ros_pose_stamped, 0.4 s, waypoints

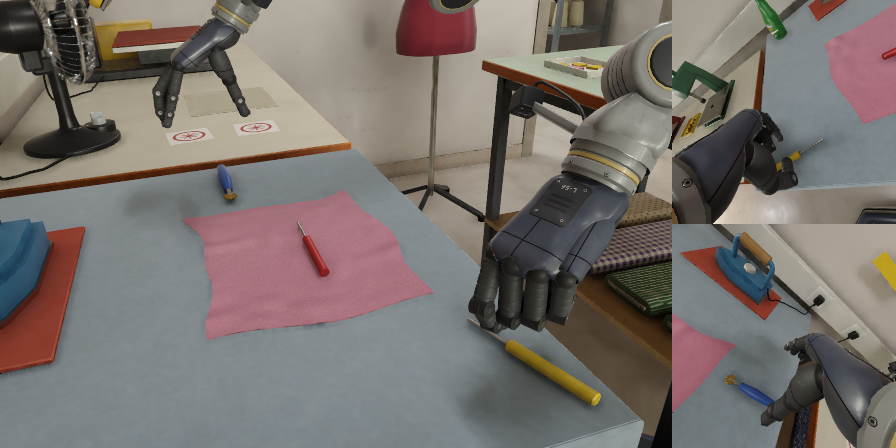R 636 -392 126, 0 0 -100, 100 3 0, 96, tips 15 -12 123, 21 106 124, 4 106 125, -13 107 122, -28 104 102. L 413 117 38, 0 -1 -100, -96 -30 0, 16, tips 17 -25 106, 17 -69 108, 6 -44 74, -10 -40 66, -21 -39 59. Camera 675 456 346, -24 -86 -45, -96 29 -4
right_pose: {position: {x: 0.6360, y: -0.3924, z: 0.1261}, orientation: {x: 0.695, y: 0.719, z: 0.001, w: 0.001}}
right_gripper: {position: 0.0960}
right_thumb: {thumb_x: 0.0149, thumb_y: -0.0121, thumb_z: 0.1231}
right_index: {index_x: 0.0211, index_y: 0.1057, index_z: 0.1242}
right_middle: {middle_x: 0.0039, middle_y: 0.1063, middle_z: 0.1253}
right_ring: {ring_x: -0.0126, ring_y: 0.1067, ring_z: 0.1216}
right_little: {little_x: -0.0282, little_y: 0.1044, little_z: 0.1022}
left_pose: {position: {x: 0.4134, y: 0.1171, z: 0.0379}, orientation: {x: 0.805, y: -0.593, z: 0.001, w: 0.003}}
left_gripper: {position: 0.0161}
left_thumb: {thumb_x: 0.0173, thumb_y: -0.0252, thumb_z: 0.1061}
left_index: {index_x: 0.0170, index_y: -0.0686, index_z: 0.1080}
left_middle: {middle_x: 0.0064, middle_y: -0.0440, middle_z: 0.0741}
left_ring: {ring_x: -0.0096, ring_y: -0.0399, ring_z: 0.0663}
left_little: {little_x: -0.0214, little_y: -0.0386, little_z: 0.0595}

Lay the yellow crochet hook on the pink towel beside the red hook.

right_pose: {position: {x: 0.6366, y: -0.3925, z: 0.1258}, orientation: {x: 0.695, y: 0.719, z: 0.001, w: 0.001}}
right_thumb: {thumb_x: 0.0149, thumb_y: -0.0120, thumb_z: 0.1231}
left_pose: {position: {x: 0.4029, y: 0.1372, z: 0.0193}, orientation: {x: 0.811, y: -0.584, z: -0.001, w: -0.001}}
left_gripper: {position: 0.0157}
left_thumb: {thumb_x: 0.0164, thumb_y: -0.0250, thumb_z: 0.1069}
left_index: {index_x: 0.0167, index_y: -0.0687, index_z: 0.1080}
left_middle: {middle_x: 0.0064, middle_y: -0.0440, middle_z: 0.0742}
left_ring: {ring_x: -0.0105, ring_y: -0.0405, ring_z: 0.0659}
left_little: {little_x: -0.0211, little_y: -0.0387, little_z: 0.0589}
